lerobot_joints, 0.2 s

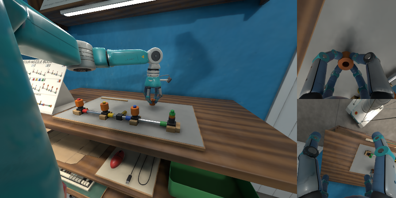R joints 123 34 -79 78 123 -98 -18, 418 -21 360, 0 0 -100, 0 100 0, 126, tips 0 -73 123, 72 0 123, 0 72 123, -72 0 123. L joints 50 65 -43 89 -103 94 -43, 489 412 56, 0 1 -100, 29 -96 -1, 24, tips 0 18 123, 20 0 122, 0 -20 122, -18 0 122. Torso joints 419. Base. Head 47 19. Camera 141 68 234, 64 69 -33, 73 -68 0
{"right_j1.pos": 122.9, "right_j2.pos": 34.0, "right_j3.pos": -79.3, "right_j4.pos": 77.6, "right_j5.pos": 123.1, "right_j6.pos": -97.7, "right_j7.pos": -18.3, "right_grip.pos": 100, "right_thumb_x.pos": 0.0, "right_thumb_y.pos": -72.6, "right_thumb_z.pos": 123.2, "right_index_x.pos": 72.4, "right_index_y.pos": 0.0, "right_index_z.pos": 123.3, "right_middle_x.pos": 0.0, "right_middle_y.pos": 72.4, "right_middle_z.pos": 123.3, "right_ring_x.pos": -72.4, "right_ring_y.pos": 0.0, "right_ring_z.pos": 123.3, "left_j1.pos": 49.9, "left_j2.pos": 65.3, "left_j3.pos": -43.0, "left_j4.pos": 89.4, "left_j5.pos": -102.6, "left_j6.pos": 93.7, "left_j7.pos": -43.2, "left_grip.pos": 19, "left_thumb_x.pos": 0.0, "left_thumb_y.pos": 17.8, "left_thumb_z.pos": 122.7, "left_index_x.pos": 19.9, "left_index_y.pos": 0.0, "left_index_z.pos": 122.2, "left_middle_x.pos": 0.0, "left_middle_y.pos": -19.5, "left_middle_z.pos": 122.4, "left_ring_x.pos": -17.6, "left_ring_y.pos": 0.0, "left_ring_z.pos": 121.9, "t1.pos": 419.4, "forward.pos": 0.0, "left.pos": 0.0, "turn_left.pos": 0.0, "pan.pos": 47.0, "tilt.pos": 19.0}

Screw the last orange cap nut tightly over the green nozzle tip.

{"right_j1.pos": 122.9, "right_j2.pos": 34.0, "right_j3.pos": -79.3, "right_j4.pos": 77.6, "right_j5.pos": 123.1, "right_j6.pos": -97.7, "right_j7.pos": -18.3, "right_grip.pos": 100, "right_thumb_x.pos": 0.0, "right_thumb_y.pos": -72.5, "right_thumb_z.pos": 123.2, "right_index_x.pos": 72.3, "right_index_y.pos": 0.0, "right_index_z.pos": 123.3, "right_middle_x.pos": 0.0, "right_middle_y.pos": 72.3, "right_middle_z.pos": 123.3, "right_ring_x.pos": -72.3, "right_ring_y.pos": 0.0, "right_ring_z.pos": 123.3, "left_j1.pos": 51.7, "left_j2.pos": 66.0, "left_j3.pos": -41.7, "left_j4.pos": 93.8, "left_j5.pos": -100.6, "left_j6.pos": 97.4, "left_j7.pos": -33.0, "left_grip.pos": 7, "left_thumb_x.pos": 0.0, "left_thumb_y.pos": -3.2, "left_thumb_z.pos": 110.7, "left_index_x.pos": -8.1, "left_index_y.pos": 0.0, "left_index_z.pos": 105.3, "left_middle_x.pos": 0.0, "left_middle_y.pos": 9.5, "left_middle_z.pos": 104.4, "left_ring_x.pos": 9.4, "left_ring_y.pos": 0.0, "left_ring_z.pos": 104.9, "t1.pos": 419.5, "forward.pos": 0.0, "left.pos": 0.0, "turn_left.pos": 0.0, "pan.pos": 47.0, "tilt.pos": 19.0}
